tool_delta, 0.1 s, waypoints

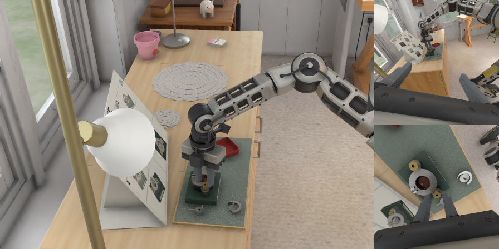R -2 927 1030, 0 100 0, 85 0 -53, 27. L 83 762 509, -1 27 96, 89 44 -11, 110. Base. Camera 1015, -3 58 81, 100 5 0

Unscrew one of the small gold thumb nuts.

R500500512499500499500 L501499500 B500500500
